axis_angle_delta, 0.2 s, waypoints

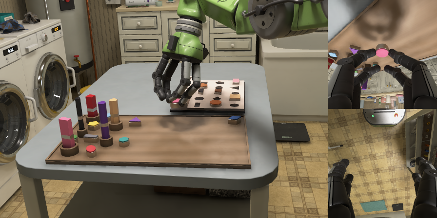R 388 -28 127, 0 0 -100, 0 100 0, 126, tips 18 -74 147, 18 74 147, -18 74 147, -18 -74 147. L 292 526 87, -39 17 -90, -40 -92 0, 22, tips 18 18 147, 18 -20 147, -18 -11 144, -18 12 144. Base. Camera -523 235 401, 87 33 -37, 34 -94 -5

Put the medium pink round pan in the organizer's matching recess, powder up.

right position: 0.0 0.0 0.0; rotation: 0.94 0.07 0.32 0.1
left position: 6.5 0.0 -0.1; rotation: -0.02 -0.01 -1.00 9.5; gripper: 0.7; thumb: 0.0 -0.6 -0.2; index: 0.0 0.9 -0.3; middle: 0.0 0.0 0.0; ring: 0.0 0.0 0.0
base: 0.0 0.0 0.0
